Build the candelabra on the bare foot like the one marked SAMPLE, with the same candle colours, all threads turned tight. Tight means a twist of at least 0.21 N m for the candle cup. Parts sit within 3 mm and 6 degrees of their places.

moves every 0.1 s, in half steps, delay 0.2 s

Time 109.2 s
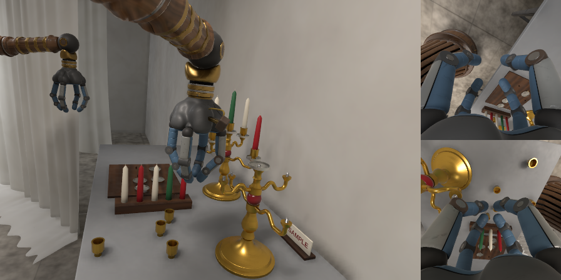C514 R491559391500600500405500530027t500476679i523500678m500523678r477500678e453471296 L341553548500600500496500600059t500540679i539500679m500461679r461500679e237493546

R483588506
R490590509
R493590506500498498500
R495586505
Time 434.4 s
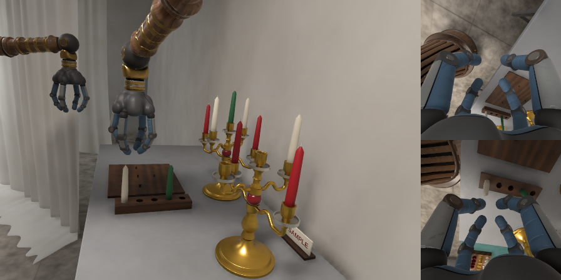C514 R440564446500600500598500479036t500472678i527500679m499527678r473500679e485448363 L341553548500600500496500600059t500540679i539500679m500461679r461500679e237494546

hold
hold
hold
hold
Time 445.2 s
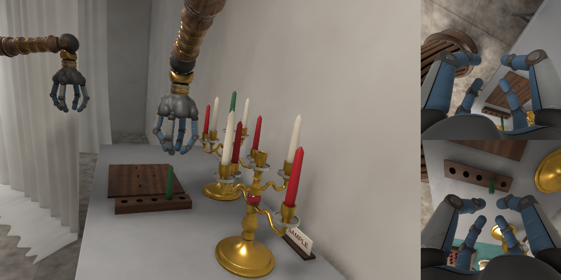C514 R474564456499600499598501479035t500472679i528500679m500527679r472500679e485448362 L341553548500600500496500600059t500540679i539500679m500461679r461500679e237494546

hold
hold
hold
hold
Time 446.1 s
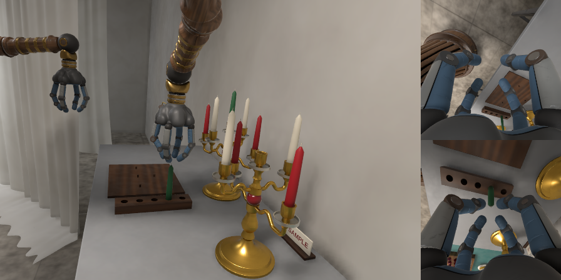C514 R472570458500600500598500480035t500472679i528500679m500527679r472500679e485453365 L341553548500600500496500600059t500540679i539500679m500461679r461500679e237494546

hold
hold
R500512498e500504510
R500530498e500514516
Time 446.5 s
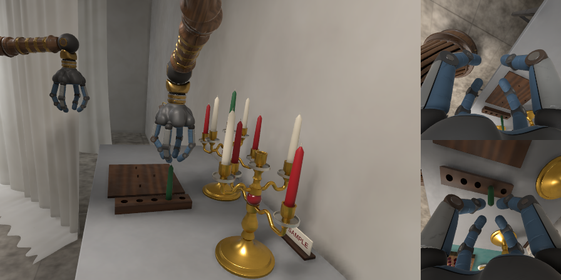C514 R472570458500600500598500479035t500472679i528500679m500527679r472500679e485453365 L341553548500600500496500600059t500540679i539500679m500461679r461500679e237494546

R500550498
R500564500
R498568498
R498562498e494542520
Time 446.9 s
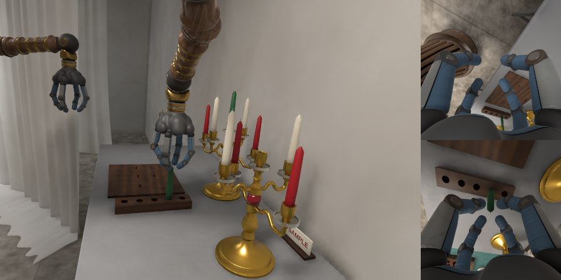C514 R473578458499600500598501479035t500472679i528500679m500527679r472500679e485457367 L341553548501600500496500600059t500540679i539500679m500461679r461500679e237494546

R499546496
R499530496
R500514498
hold
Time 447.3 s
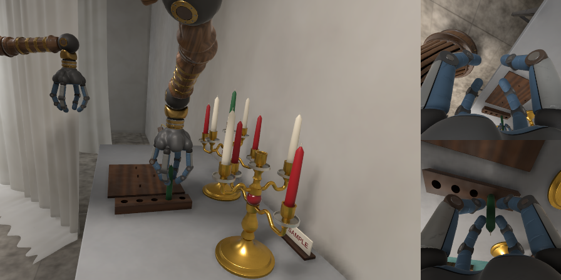C514 R473591458499600500598501479035t500472679i528500679m500527679r472500679e484466369 L341553548500600500496500600059t500540679i539500679m500461679r461500679e237494546

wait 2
Rt500505500i495500500m500496500r505500500
R500498498500498498500
Rt500506500i495500500m500495500r505500500
Rt500505500i494500500m500495500r505500500
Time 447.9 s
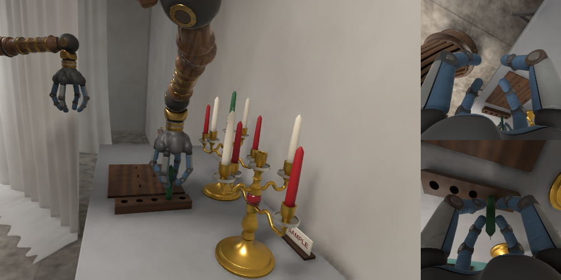C514 R473592458500600500598500479034t500473679i528500679m500527679r473500679e484467369 L341553548500600500496500600059t500540679i539500679m500461679r461500679e237494546

Rt500505500i495500500m500495500r505500500
R500500498500498500500t500506500i494500500m500495500r505500500
Rt500506500i494500500m500495500r506500500
Rt500501500i494500500m500499500r506500500
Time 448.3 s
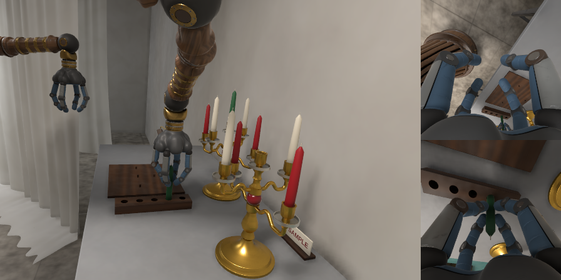C514 R473592458500600500598500480021t500481679i521500679m500521679r480500679e484467370 L341553548500600500496500600059t500540679i539500679m500461679r461500679e237494546

R500498498500502500500t500504497i495500497m500495497r505500497
R499496496t500510494i487499492m500486492r513500492
R500480498t500515491i480500486m500479487r520500486
R499460496t500516491i478500486m500477486r522500486
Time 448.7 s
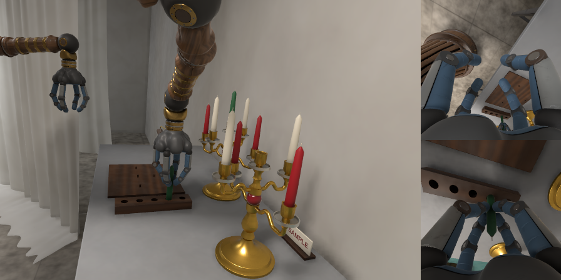C514 R473592458500600500598500481017t500483680i517500680m500519680r482500680e484467370 L341553548501600500496500600059t500540679i539500679m500461679r461500679e237494546

R507440486m500478487e506458482
R519424475e506446472
R534422459t500514492e503442450
R545428445e499442441
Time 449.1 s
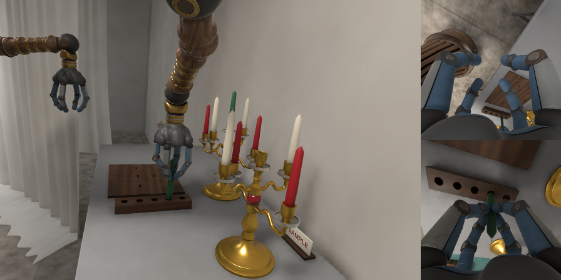C514 R473584457501600500598499480013t500485678i516500679m500518678r484500678e485461367 L341553548500600500496500600059t500540679i539500679m500461679r461500679e237494546

R550432439e495446435
R550432439e492450438
R550432441e488450439
R552434441e486450448
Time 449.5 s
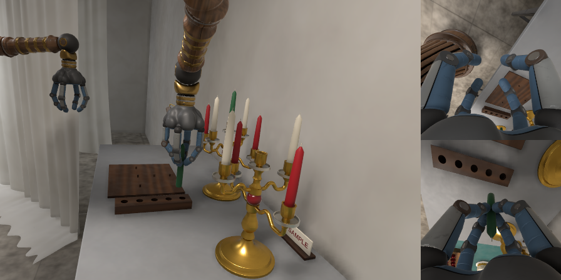C514 R482567446501600500598499480013t500485678i516500679m500518678r484500678e484448354 L341553548501600500496500600059t500540679i539500679m500461679r461500679e237494546

R551436443e484462446
R555430444e482460449
R555432446e482460457
R556432448e481460463
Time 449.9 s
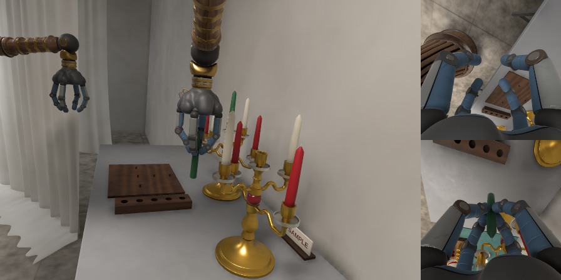C514 R494552433500600500598500480013t500485678i516500679m500518678r484500678e481437340 L341553548500600500496500600059t500540679i539500679m500461679r461500679e237494546

R556432450e483466469
R559432452e483470471
R559432452e484470477
R559430452e486472483
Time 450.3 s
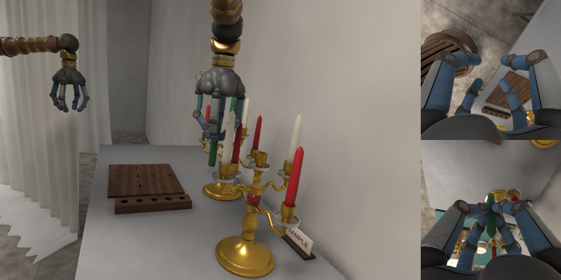C514 R507537422500600500598500480013t500485678i516500679m500518678r484500678e476428329 L341553548500600500496500600059t500540679i539500679m500461679r461500679e237494546

R559432452e486474485
R559436452e489478488
R559446452500502500500e491488490
R557464452e497496497
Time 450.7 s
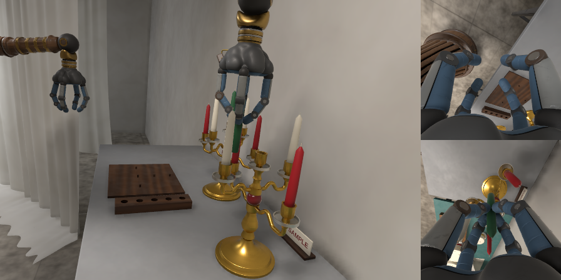C514 R520522411500600500598500480013t500485678i516500679m500518678r484500678e471421323 L341553548500600500496500600059t500540679i539500679m500461679r461500679e237494546

R543490463
R526510478
R510512490
hold
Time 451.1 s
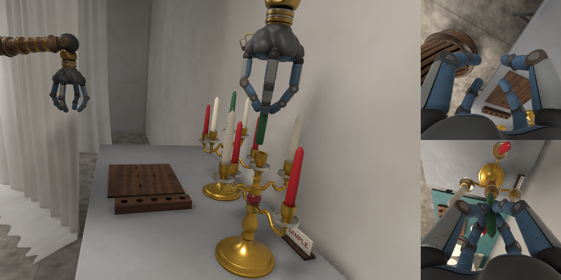C514 R532514401499600500598501480013t500485678i516500679m500518678r484500678e470420321 L341553548500600500496500600059t500540679i539500679m500461679r461500679e237494546

R496498499
hold
hold
hold
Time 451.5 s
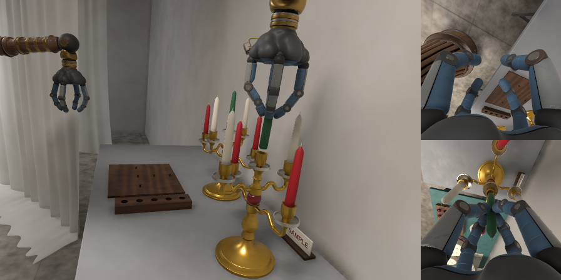C514 R534516400500600500598500480013t500485678i516500679m500518678r484500678e470421320 L341553548500600500496500600059t500540679i539500679m500461679r461500679e237494546

hold
R496498501
hold
hold
hold
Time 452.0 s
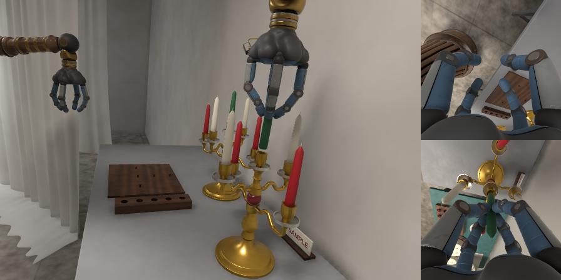C514 R534516400500600500598500480013t500485678i516500679m500518678r484500678e470421320 L341553548500600500496500600059t500540679i539500679m500461679r461500679e237494546

R494508501500500498500
R490520502497500497500
R492524502497500497500
R496524501
R498524498e506510507
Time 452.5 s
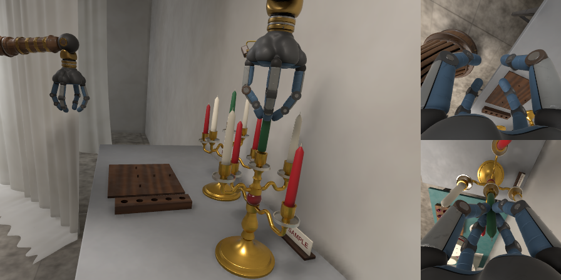C514 R533519400501600499598499480013t500485678i516500679m500518678r484500678e470422321 L341553547500600500496500600059t500540679i539500679m500461679r461500679e237494546

R498522498
R498512498
hold
hold
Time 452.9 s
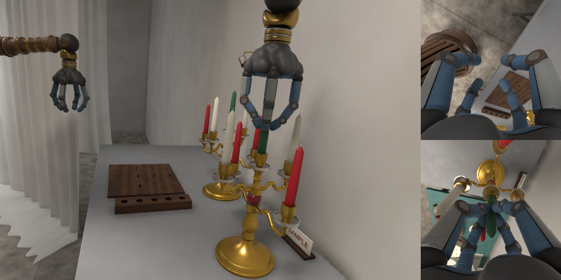C514 R533525400502600498598498480013t500485678i516500679m500518678r484500678e471424321 L341553548500600500496500600059t500540679i539500679m500461679r461500679e237494546

Rt500511494i484501490m500483490r516500490
R498496500t500504498i494500497m500494497r506500497
Rt500499500i501500500m500501500r499500500
R498492500t500499500i501500500m500501500r499500500
R498478498t500498500i501500500m500501500r499500500
R496458499t500498499i502500499m500502499r498500499
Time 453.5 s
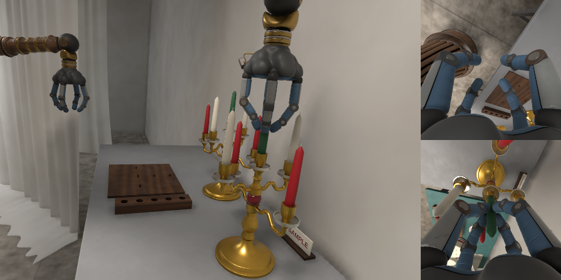C514 R533525400502600498598498480017t500483679i518501679m500519679r482500679e471425321 L341553548500600500496500600059t500540679i539500679m500461679r461500679e237494546

R496434499t500494499i505500499m500505499r495500499e492468502
R497418497t500491500i509500500m500509500r491500500e491458504
R501424487t500492501m500506501e490464500
R507442476e488476494
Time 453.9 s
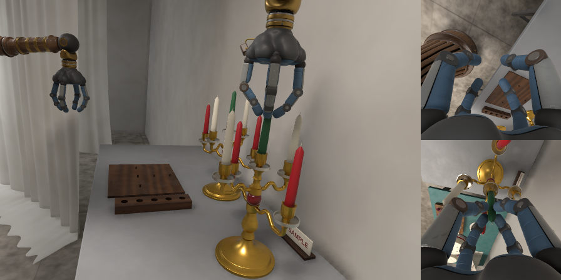C514 R533514400502600499598498480024t500479678i521501678m500523678r479500678e470420321 L341553547500600500496500600059t500540679i539500679m500461679r461500679e237494546

R515464449e485490481
R520480426e483498471
R523492411e479504462
R521500405e478512460
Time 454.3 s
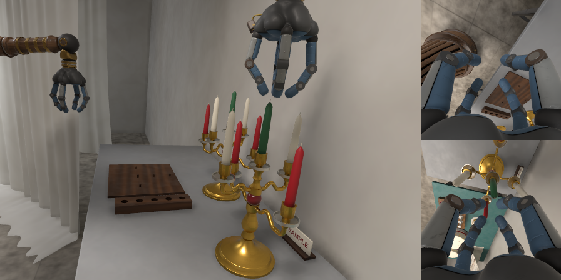C514 R536503392502600498598498480036t500473679i528501679m500528679r472500679e466414318 L341553548500600500496500600059t500540679i539500679m500461679r461500679e237494546

R521504403e479514462
R519506405e480512466
R519506405e481510470
R519506405e481512471
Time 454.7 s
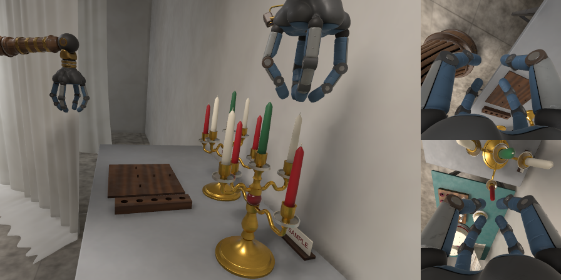C514 R541503371502600499598498480036t500473679i528501679m500528679r472500679e460415308 L341553547500600500496500600059t500540679i539500679m500461679r461500679e237494546

R520504407e484516473
R517504414e487516478
R513504431e491510486
R508502455
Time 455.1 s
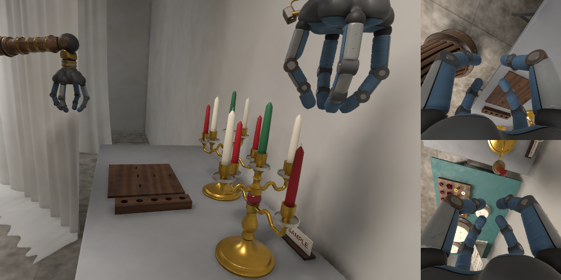C514 R546505350502600499598498480036t500473679i528501679m500528679r472500679e455418300 L341553547500600500496500600059t500540679i539500679m500461679r461500679e237494546

R503498479
R497498495
hold
hold
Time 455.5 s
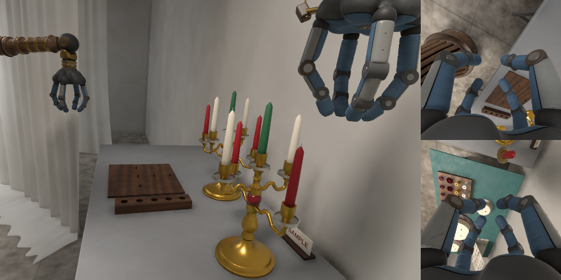C514 R548506342502600499598498480036t500473679i528501679m500528679r472500679e453420297 L341553547500600500496500600059t500540679i539500679m500461679r461500679e237494546

hold
hold
hold
hold
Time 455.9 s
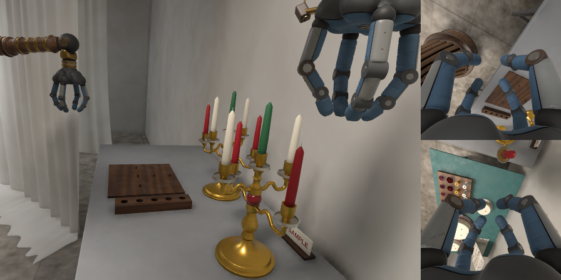C514 R548506342502600499598498480036t500473679i528501679m500528679r472500679e453420297 L341553547500600500496500600059t500540679i539500679m500461679r461500679e237494546

hold
hold
hold
hold
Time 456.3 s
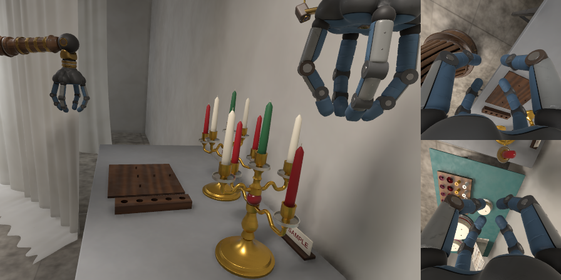C514 R548506342502600498598498480036t500473679i528501679m500528679r472500679e453420297 L341553547500600500496500600059t500540679i539500679m500461679r461500679e237494546

done
